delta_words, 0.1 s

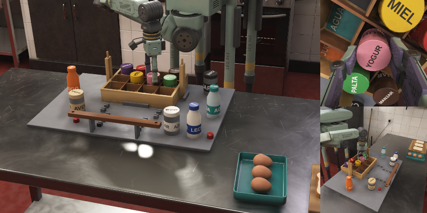R -50 765 1701, 0 100 0, -22 0 98, 49. Base. Camera 1738, -1 47 88, 100 3 0

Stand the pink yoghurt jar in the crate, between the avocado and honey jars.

R down 5 tipaway 0 open 10 B500500500
